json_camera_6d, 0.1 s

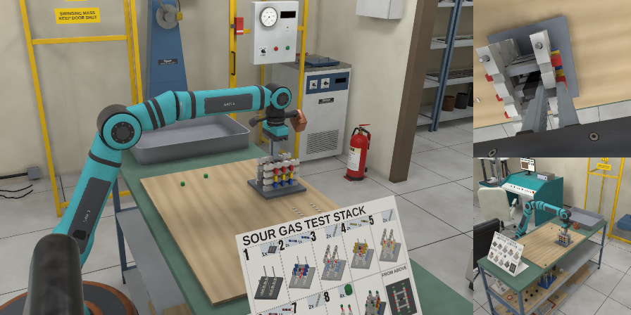R 139 -10 1621, 0 92 39, -42 -36 84, 13. Base. Camera 758, 1 -92 -39
{"arm": {"position": [0.139, -0.010, 1.621], "rotation": [-0.909, 0.160, -0.385, -0.417, -0.356, 0.836], "gripper": 0.013}, "base": [0.000, 0.000, 0.000]}

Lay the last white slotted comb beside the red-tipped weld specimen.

{"arm": {"position": [0.138, -0.008, 1.621], "rotation": [-0.909, 0.161, -0.385, -0.417, -0.356, 0.836], "gripper": 0.000}, "base": [0.000, 0.000, 0.000]}
